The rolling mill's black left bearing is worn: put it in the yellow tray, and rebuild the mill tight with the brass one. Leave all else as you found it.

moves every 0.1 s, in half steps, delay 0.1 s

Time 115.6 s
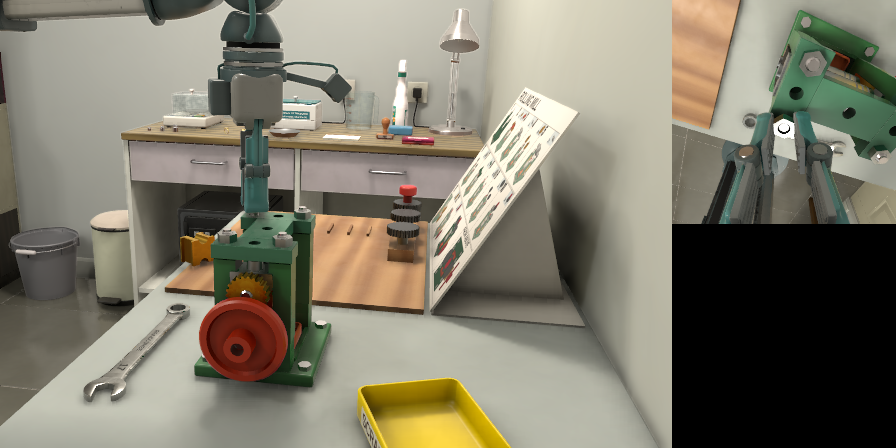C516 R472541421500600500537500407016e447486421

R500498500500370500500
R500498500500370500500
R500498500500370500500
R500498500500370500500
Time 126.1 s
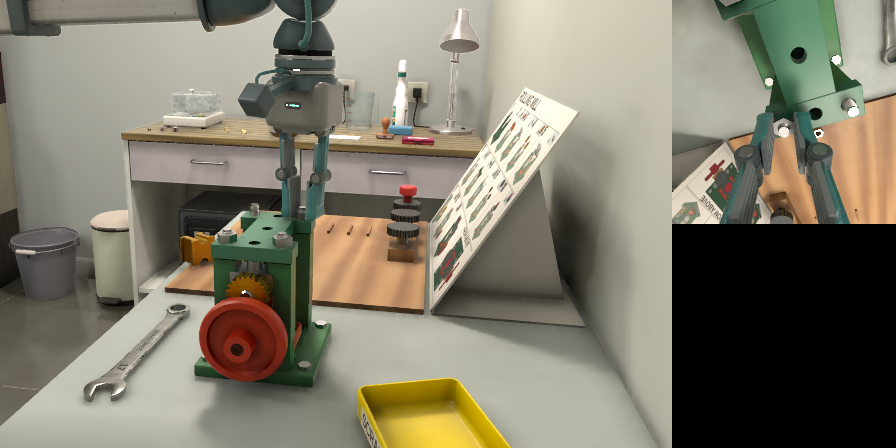C516 R486543419500600500408500538016e461487419

hold
hold
hold
R500498500500458500500
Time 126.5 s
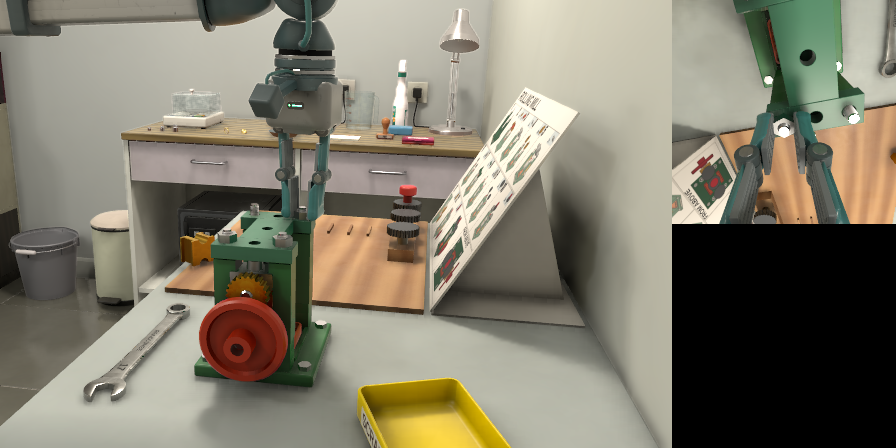C516 R486543419500600500405500530016e461487419

R500498500500416500500
R500498500500382500500
R500498498500368500500
R500498498500364500500
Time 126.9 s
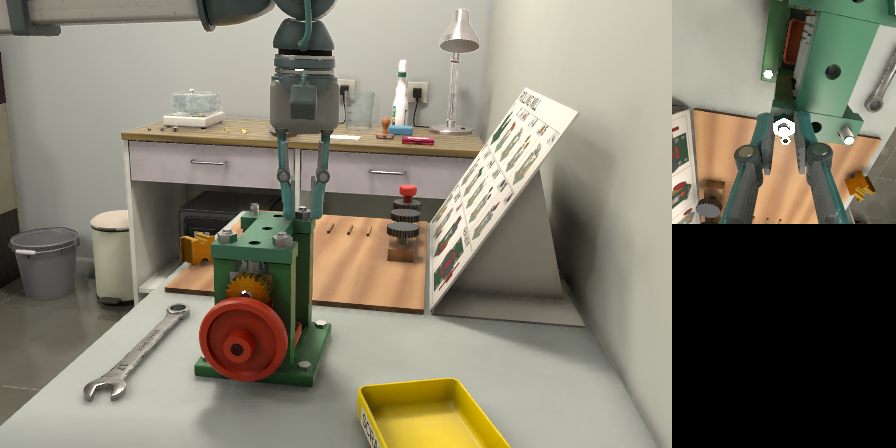C516 R486543419500600500402500482016e461487419

R500498498500362500500
R502498500500362500500
R502498500500360500500
R502498500500360500500
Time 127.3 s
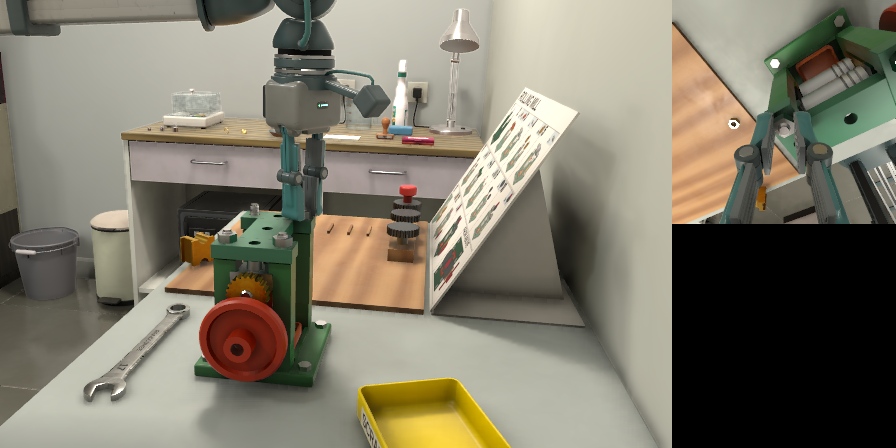C516 R486543419500600500446500416016e461487419

R502498500500360500500
R502498500500360500500
R502498500500362500500
R502498500500362500500
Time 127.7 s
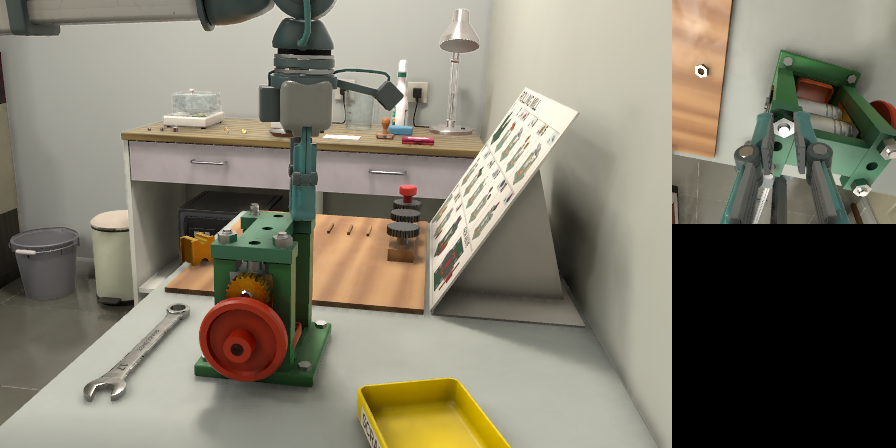C516 R486542419500600500526500404016e461487419

R502498500500362500500
R502498500500360500500
R502498500500360500500
R500498502500360500500
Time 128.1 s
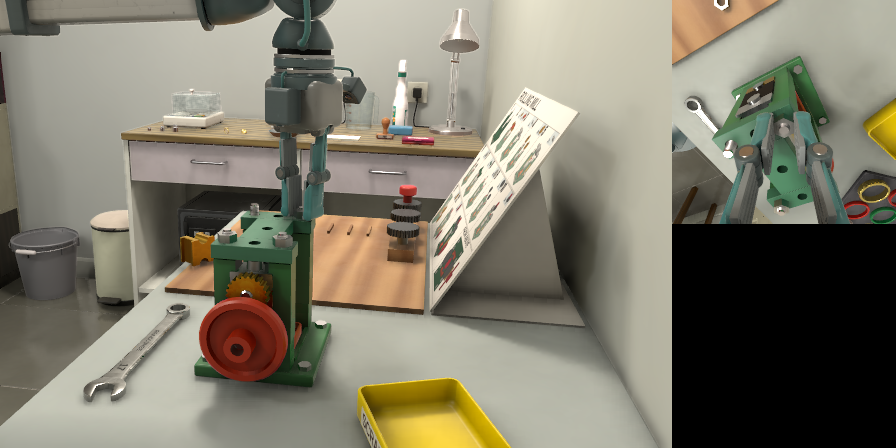C516 R486542419500600500589500454016e461487419

R500498502500362500500
R500498502500362500500
R500498500500360500500
R500498500500360500500
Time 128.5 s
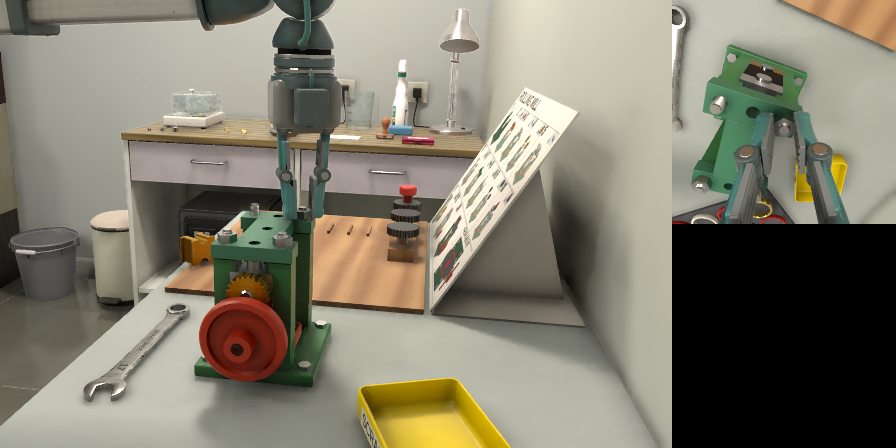C516 R486542419500600500594500535016e461487419

R500498500500364500500
R500498500500378500500
R500498500500398500510
R500498500500434500509
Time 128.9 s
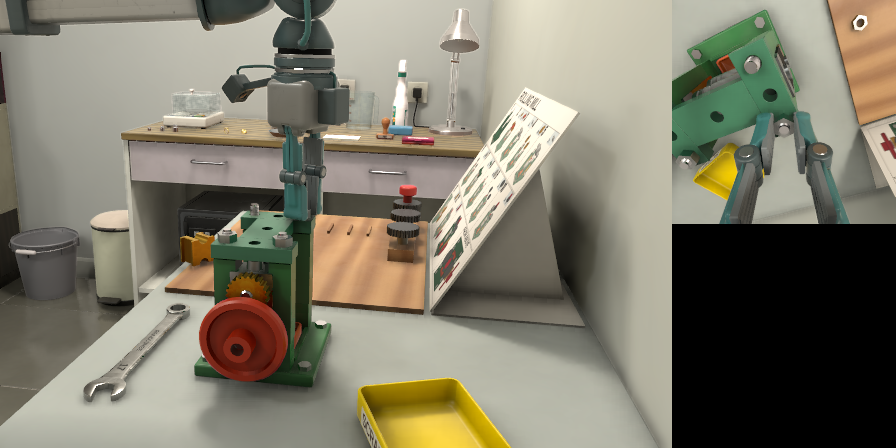C516 R486542419500600500542500591016e461487419

R500498500500466500500
hold
hold
hold
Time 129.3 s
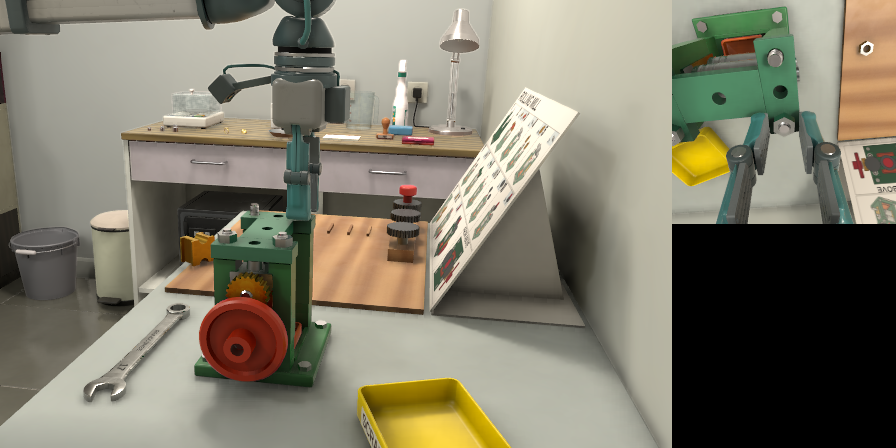C516 R486542419500600500521500598025e461487419

R500502500500508500500
R500500500500542500500
R500500500500582500500
R500500500500616500500
R500500500500632500500
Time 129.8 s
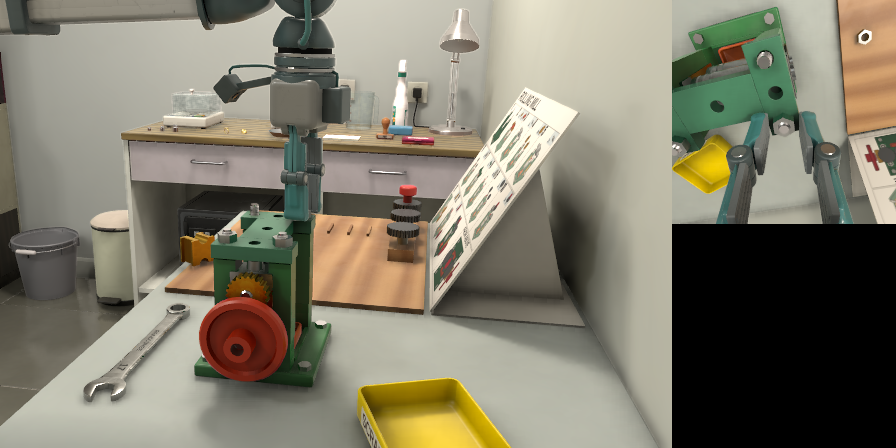C516 R486542419500600500541500591025e461487419

R500500500500638500500
R500500500500638500500
R500500500500638500500
R500500500500640500500
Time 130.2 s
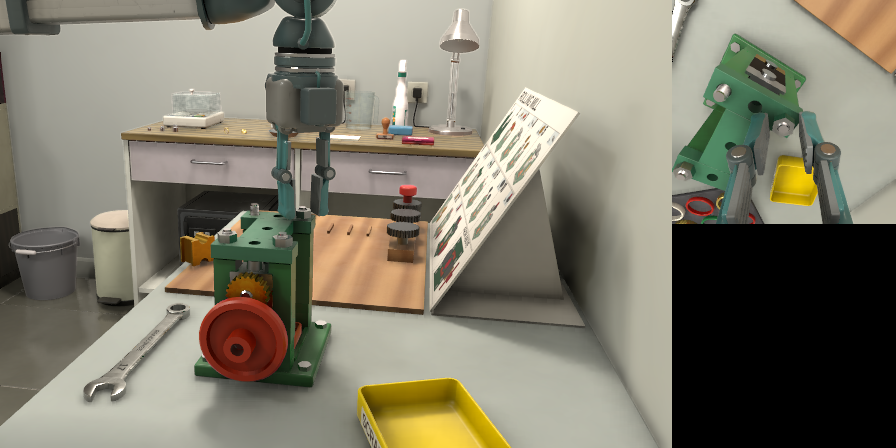C516 R486542419500600500594500534025e461487419

R500500500500640500500
R500500500500640500500
R500500500500640500500
R500500500500640500500
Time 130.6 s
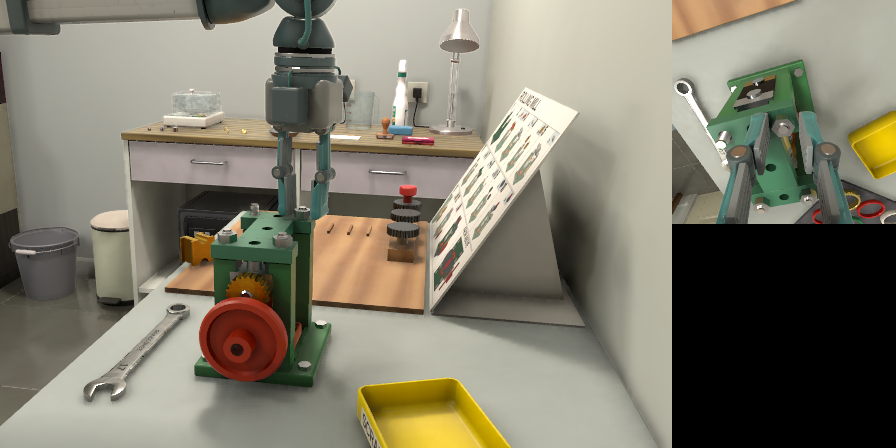C516 R486542419500600500588500453025e461487419

R500500500500640500500
R500500500500638500500
R500500500500638500500
R500500500500638500500
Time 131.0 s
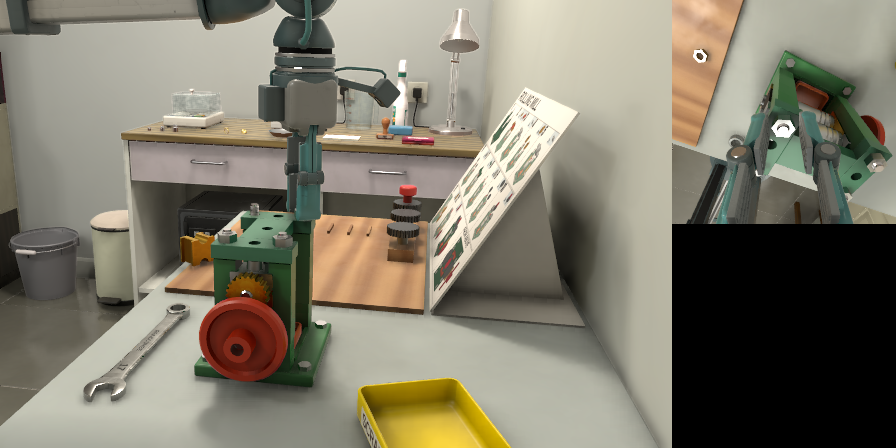C516 R486542419500600500525500403025e461487419

R500500500500640500500
R500500500500640500500
R500500500500640500500
R500500500500640498500
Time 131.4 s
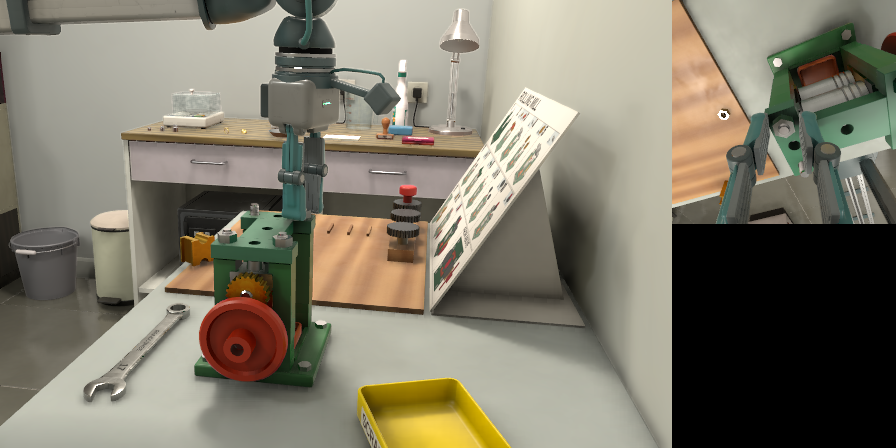C516 R486542419500600500445500417025e461487419

R500500500500640498500
R500500500500640500500
R500500500500640500500
R500500500500636500500
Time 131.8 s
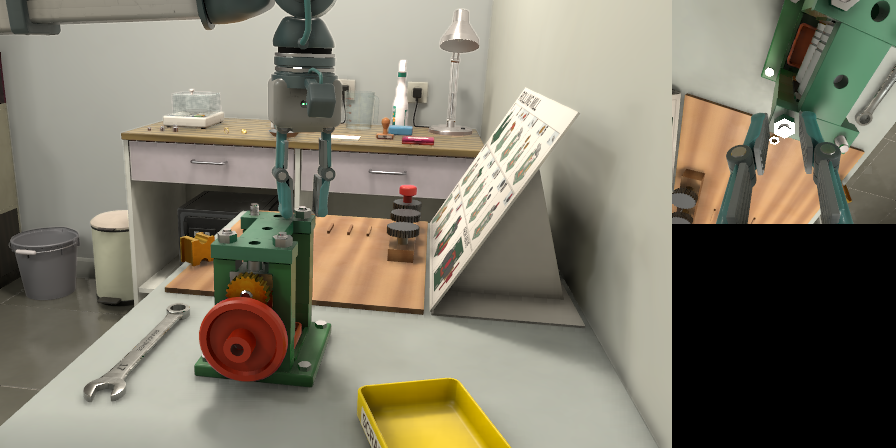C516 R486542419500600500401500485025e461487419

R500500500500622500500
R500500500500602500500
R500500500500566500500
R500500500500534500500
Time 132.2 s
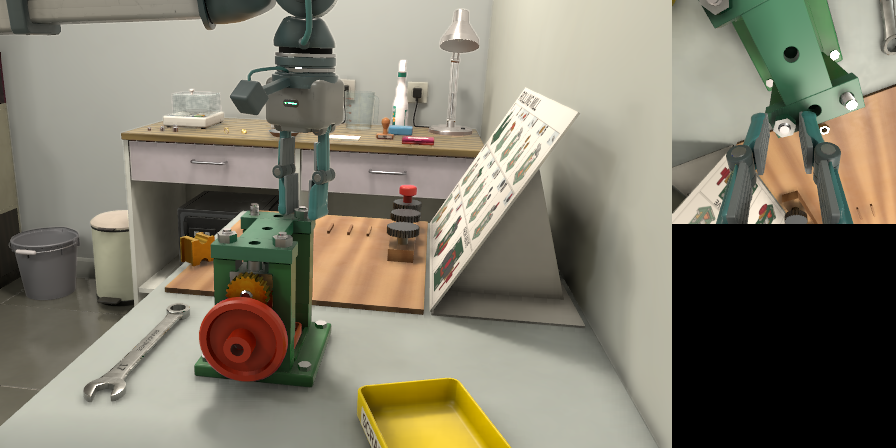C516 R486542419500600500417500556025e461487419

hold
R500500500500502500475
hold
hold
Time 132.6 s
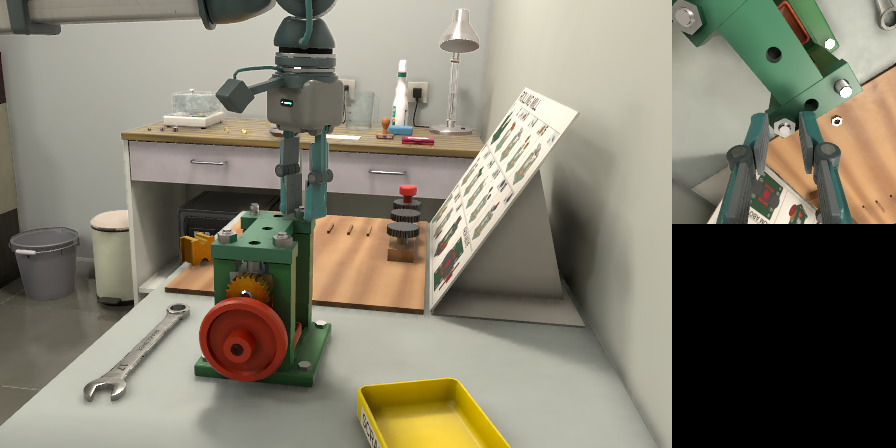C516 R486542419500600500427500568025e461487419

hold
R500500500
hold
hold
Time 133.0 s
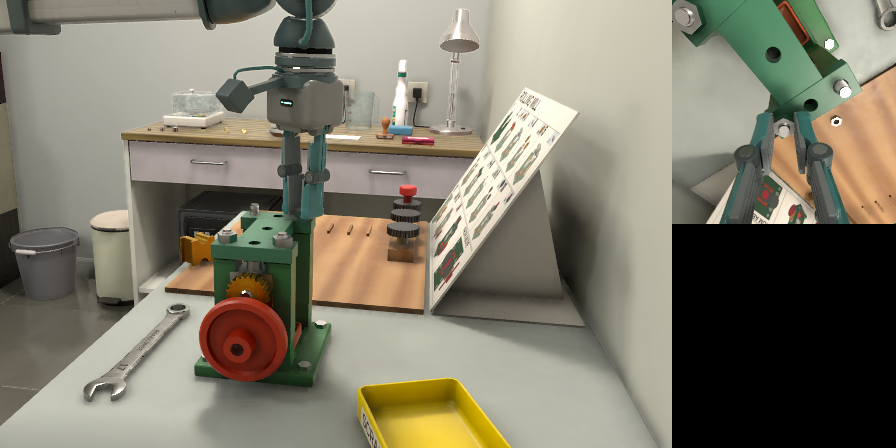C516 R486542419499600500426500568016e461487419

hold
R500500500500458498500
R500500500500416500500
R500500500500380500500
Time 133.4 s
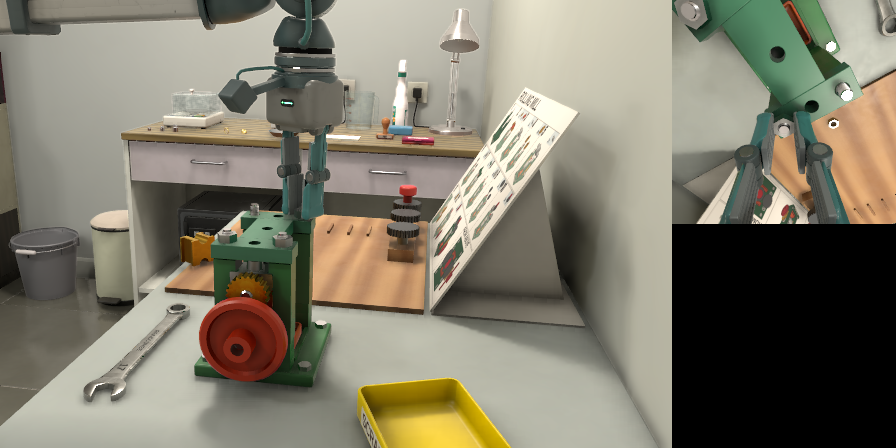C516 R486542419500600500419500558016e461487419

R500500500500368500500
R500500500500364500500
R500500500500362500500
R500500500500360500500
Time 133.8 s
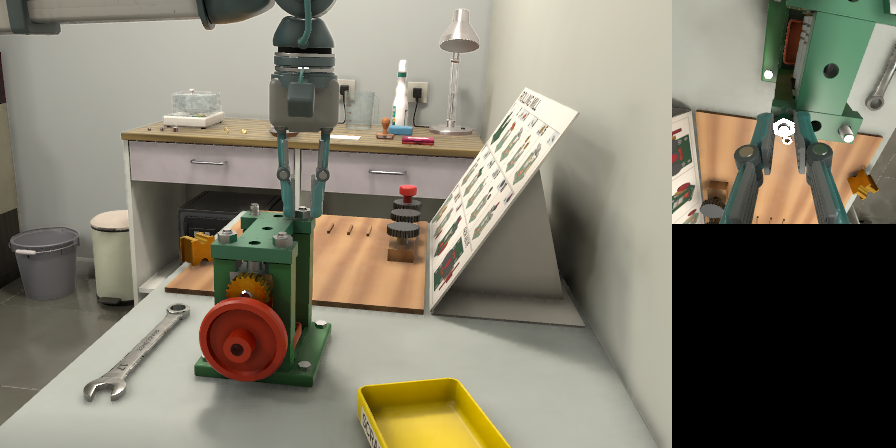C516 R486542419500600500401500484016e461487419

R500500500500360500500
R500500500500360500500
R500500500500360500500
R500500500500360500500
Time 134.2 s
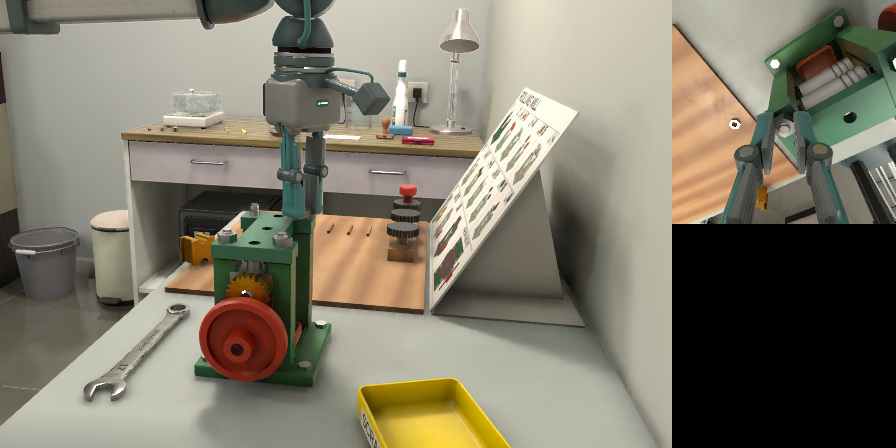C516 R486542419500600500445500416016e461487419

R500500500500360500500
R500500500500362500500
R500500500500362500500
R500500500500360500500
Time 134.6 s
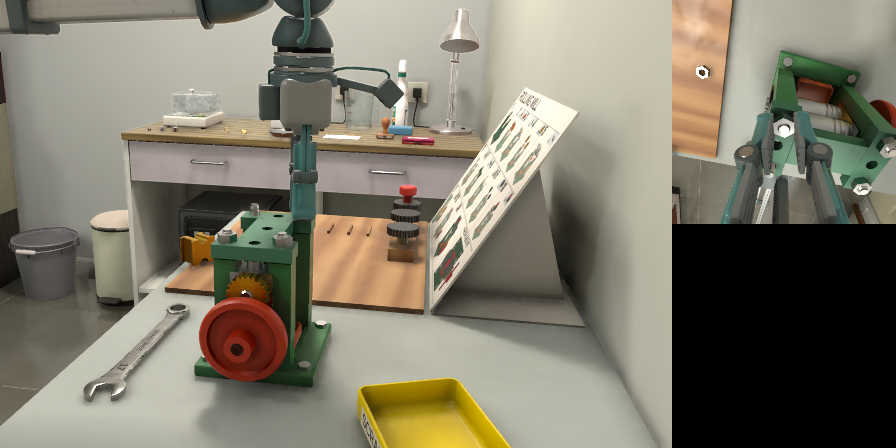C516 R486542419500600500525500403016e460487419

R500500500500360500500
R500500500500360500500
R500500500498360500500
R500500500498360500500
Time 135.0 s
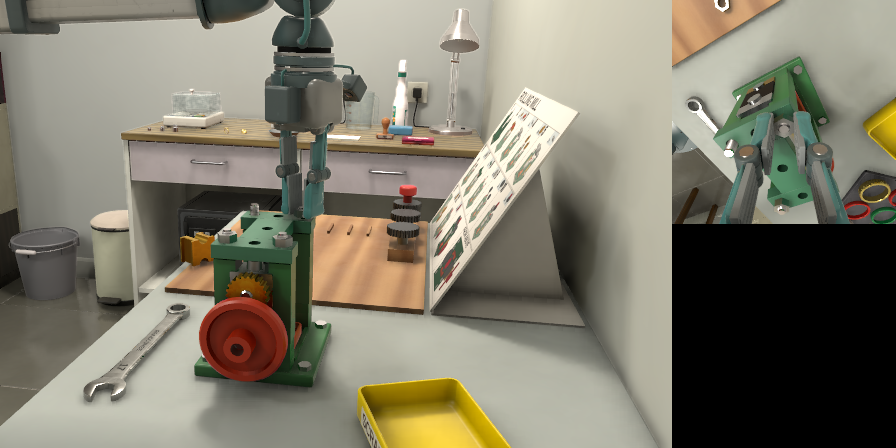C516 R486542419500600500589500454016e460487419

R500500500498360500500
R500500500500360500500
R500500500500360500500
R500500500500362500500
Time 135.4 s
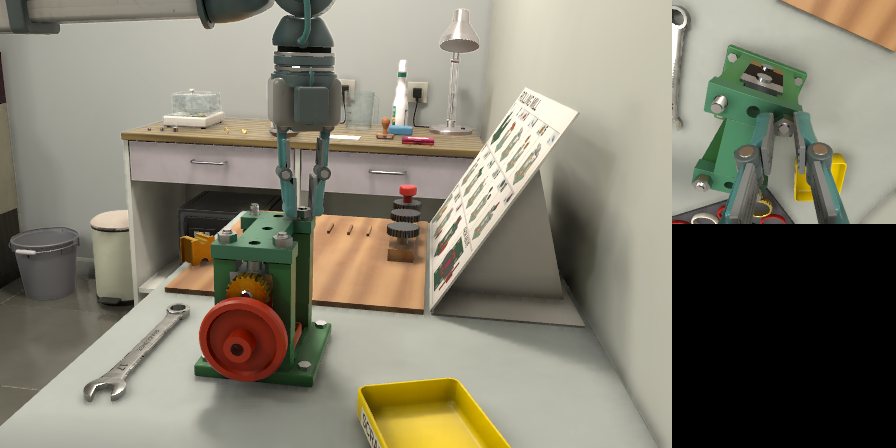C516 R486542419500600500594500535016e461487419

R500500500500364500500
R500500500500378500500
R500500500500396500510
R500500500500434500509
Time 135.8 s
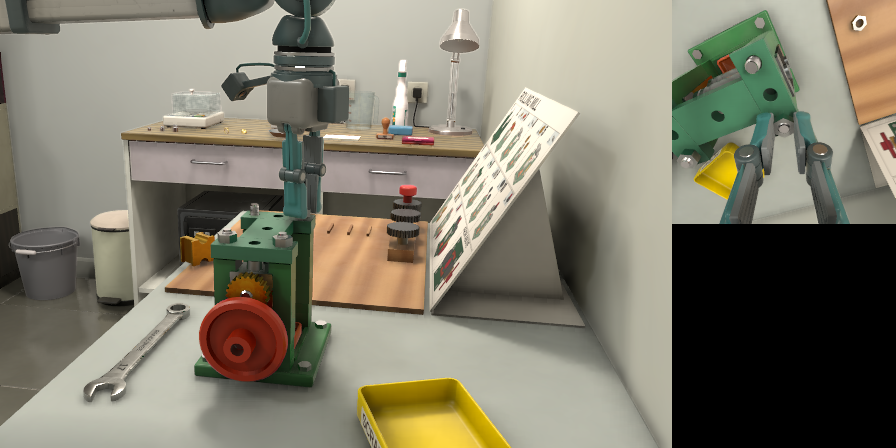C516 R486542419500600500542500591016e461487419

R500500500500466500500
hold
R500500500500504500500
R500500500500542500500
